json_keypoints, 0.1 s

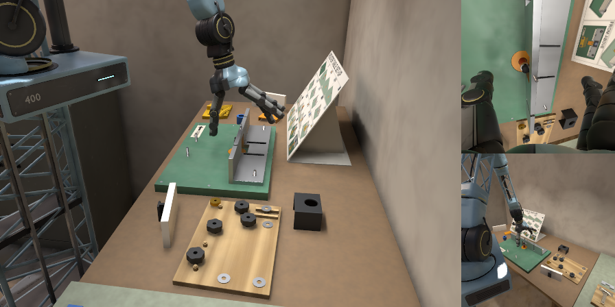R 435 405 119, 26 8 -96, 89 37 27, 152, tips 0 -92 176, 30 123 159, 0 90 179, -30 122 160. Base. Camera 943 -490 518, -47 77 -44, 86 52 -1
{"arm": {"points": [403.7, 394.6, 234.8, 358.0, 372.5, 96.0, 511.0, 436.8, 142.5], "thumb": [0.0, -91.6, 176.4], "index": [30.3, 122.6, 159.0], "middle": [0.0, 89.7, 178.7], "ring": [-30.3, 121.6, 159.5]}, "base": [0.0, 0.0, 0.000]}

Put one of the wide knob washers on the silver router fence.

{"arm": {"points": [408.2, 385.4, 236.7, 361.4, 363.8, 98.3, 514.8, 427.9, 143.7], "thumb": [0.0, -87.6, 175.4], "index": [30.3, 124.5, 156.4], "middle": [0.0, 84.7, 177.7], "ring": [-30.3, 124.8, 156.7]}, "base": [-0.1, 0.0, 0.000]}
